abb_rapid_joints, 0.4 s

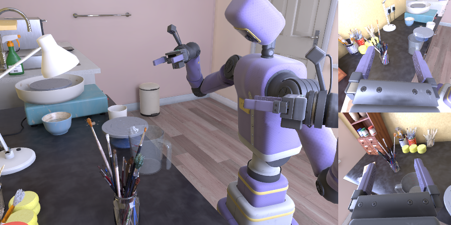R joints 27 52 22 144 -100 61 27, 343 -148 368, 76 64 -7, 61 -76 -23, 68. L joints 13 47 65 120 -60 89 -29, 270 286 367, 69 -72 -7, -72 -67 -19, 68. Torso joints 290. Camera 574 731 552, -25 -89 -38, -96 27 0
T_ROB_R: MoveAbsJ [27.4,51.9,21.6,143.7,-99.6,61.2,26.6], vmax, fine, tool0;
T_ROB_R: g_MoveTo 68.0;
T_ROB_L: MoveAbsJ [12.8,47.2,64.7,120.4,-60.1,89.3,-29.3], vmax, fine, tool0;
T_ROB_L: g_MoveTo 68.0;
Set_torso [290.2];

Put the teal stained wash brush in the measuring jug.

T_ROB_R: MoveAbsJ [27.3,51.9,21.6,143.7,-99.6,61.2,26.5], vmax, fine, tool0;
T_ROB_L: MoveAbsJ [13.0,48.5,62.4,119.7,-60.9,89.1,-30.6], vmax, fine, tool0;
T_ROB_L: g_MoveTo 28.0;
